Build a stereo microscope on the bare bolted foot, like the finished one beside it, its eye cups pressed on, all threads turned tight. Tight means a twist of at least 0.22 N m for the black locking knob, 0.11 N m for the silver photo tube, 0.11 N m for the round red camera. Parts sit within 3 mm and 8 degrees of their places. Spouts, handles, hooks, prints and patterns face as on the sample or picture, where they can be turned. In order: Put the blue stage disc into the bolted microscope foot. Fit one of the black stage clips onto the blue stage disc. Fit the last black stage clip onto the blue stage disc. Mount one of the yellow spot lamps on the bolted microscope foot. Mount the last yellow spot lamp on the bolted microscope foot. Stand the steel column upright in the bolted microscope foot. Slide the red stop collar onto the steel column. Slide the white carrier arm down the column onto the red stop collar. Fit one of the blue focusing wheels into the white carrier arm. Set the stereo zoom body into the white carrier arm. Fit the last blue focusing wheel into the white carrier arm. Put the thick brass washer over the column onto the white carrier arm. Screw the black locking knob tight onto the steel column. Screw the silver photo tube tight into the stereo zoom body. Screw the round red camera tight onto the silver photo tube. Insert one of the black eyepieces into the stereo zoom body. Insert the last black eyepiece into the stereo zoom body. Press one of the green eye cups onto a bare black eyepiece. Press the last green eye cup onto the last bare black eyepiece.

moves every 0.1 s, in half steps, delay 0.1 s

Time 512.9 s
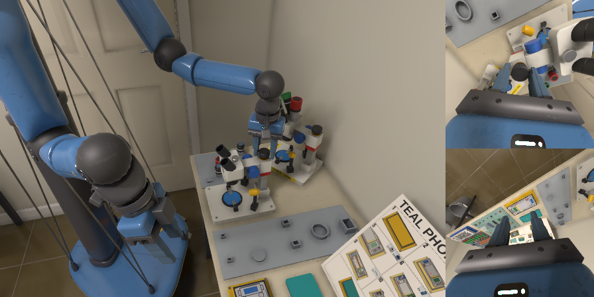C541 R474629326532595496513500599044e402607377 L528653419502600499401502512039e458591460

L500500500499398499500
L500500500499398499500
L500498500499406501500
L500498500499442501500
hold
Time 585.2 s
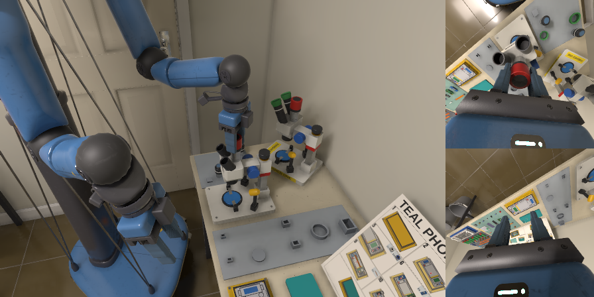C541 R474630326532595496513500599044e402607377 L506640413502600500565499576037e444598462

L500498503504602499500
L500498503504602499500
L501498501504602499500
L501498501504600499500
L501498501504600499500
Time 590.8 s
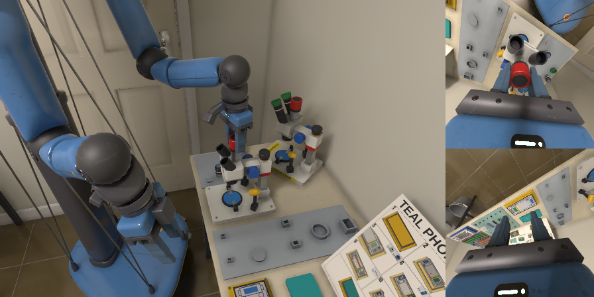C541 R474629326532595496513500599044e402607377 L506640413503600501458500591037e444598462

L499500501501600501500
L499498501504602501500
L499498501504604501500
L499498501504604501500
L499498501504604501500
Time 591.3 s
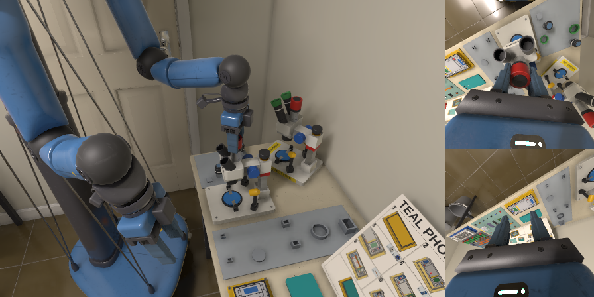C541 R474630326532595496513500599044e402607377 L506640413503600500543499590037e443599462

L499498501504604501500
L499498501504604501500
L500498503504604501500
L500498503506602500500
L500498503506602500500
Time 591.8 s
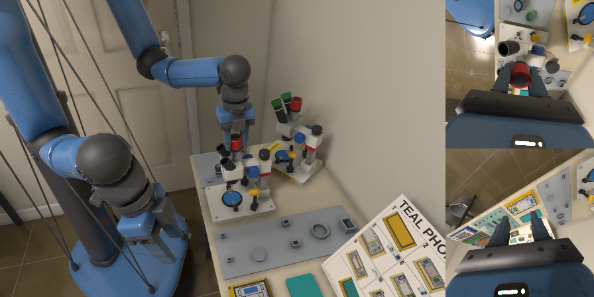C541 R474630326532595496513500599044e402607377 L506640413502600500600498504037e444599462

L500498503506604500500
L500498503504604499500
L500498503504604499500
L500500500503600500500
L499500499501564501500
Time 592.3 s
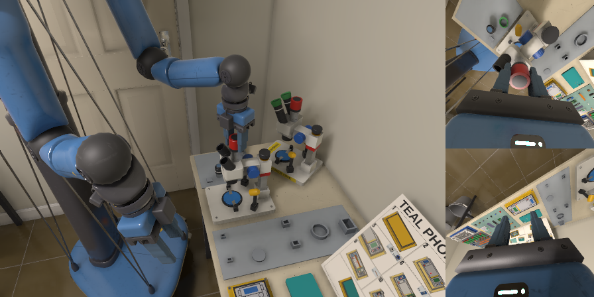C541 R474629326532595496513500599044e402607377 L506640413502600501561499421038e444598462

L499500499500526500500
hold
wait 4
L499502499
L499502499500504500500
hold
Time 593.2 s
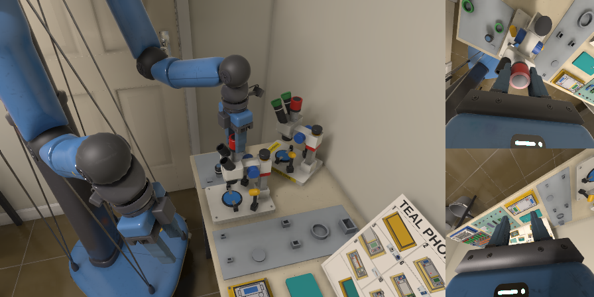C541 R474629326532595496513500599044e402607377 L506640413502600501554500416037e444598462

hold
L500500500500504500510
L500500500500504500509
hold
hold
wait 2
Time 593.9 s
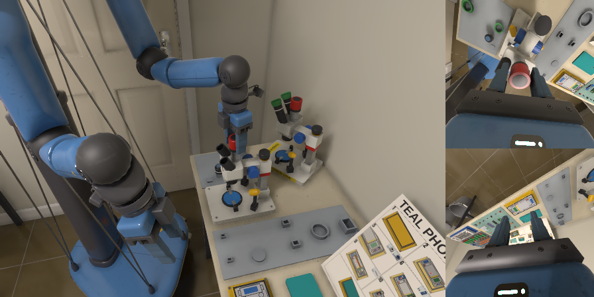C541 R474629326532595496513500599044e402607377 L506640413502600501553499415046e444599462

L500500500
hold
hold
L500478500499500499500
L500456500496500496500
L500446500496500493500
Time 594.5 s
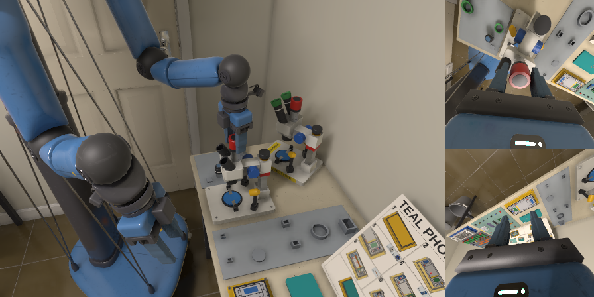C541 R474629326532595496513500599044e402607377 L506638413503600501552499415046e444598462

L501446501496498493500
L517456514493492493500
L537472531490484490497
L548498551487474487500
L549522567485464484500
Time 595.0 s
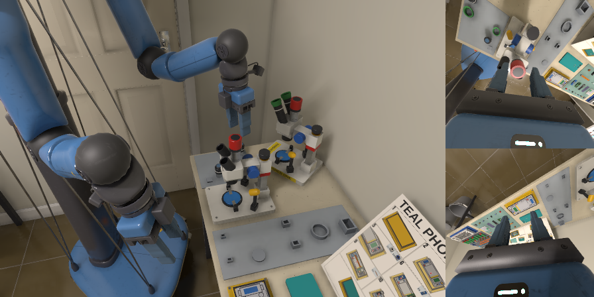C541 R474630326532595496513500599044e402607377 L511626418512599493559487420046e444599465

L529546569484452487500
L507564564483444491500
L487572549483438497500
L473572538483436503500
L465572530486436508500
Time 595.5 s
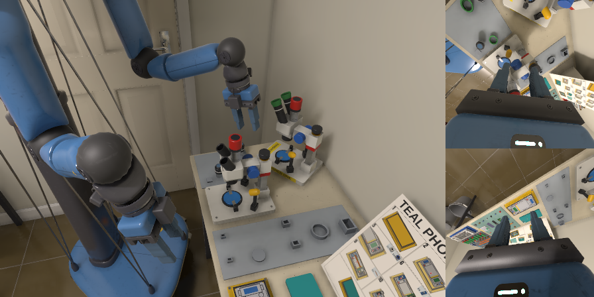C541 R474629326532595496513500599044e402607377 L516639433524596488586473457043e433604476

L462572524489436511500
L456574521490436516500
L449578520493438518500
L443584517497444523500
L443586514501452524500
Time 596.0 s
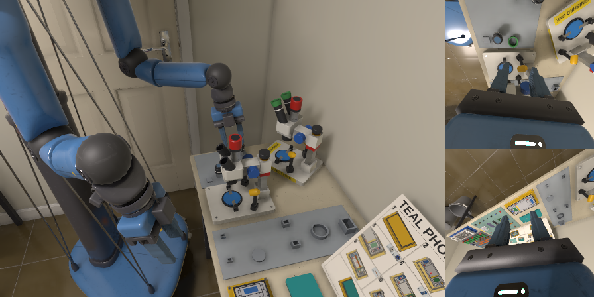C541 R474629326532595496513500599044e402607377 L504660440519598491597483517043e422607482

L449582511507460524500
L460574508510470521500
L479556504506484514500
L492540500501494507500
L499520499
